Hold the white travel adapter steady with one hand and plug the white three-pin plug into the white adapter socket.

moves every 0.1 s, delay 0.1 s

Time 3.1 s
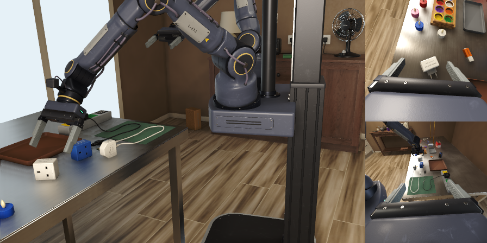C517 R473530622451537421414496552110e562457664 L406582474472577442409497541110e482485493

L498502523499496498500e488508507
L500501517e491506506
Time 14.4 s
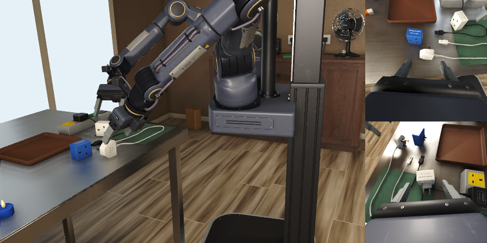C517 R426587565484571431403500523083e494497626 L446584498447574541561500579074e535490460

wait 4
R502498501 L501499502
hold
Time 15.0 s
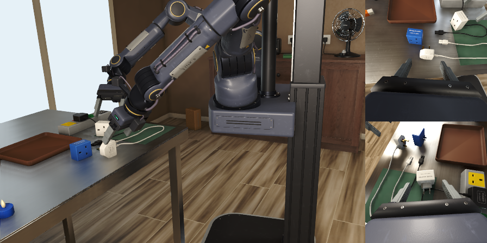C517 R426587565484571431403500523083e494497626 L446584498447574541561500579074e535490460

hold
hold
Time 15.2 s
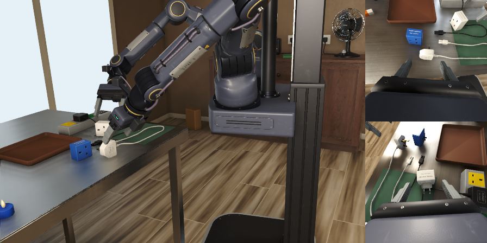C517 R426587565484571431403500523083e494496626 L446584499447574541561500579074e535490460

R501501499 L500501502
R501505496 L497505504
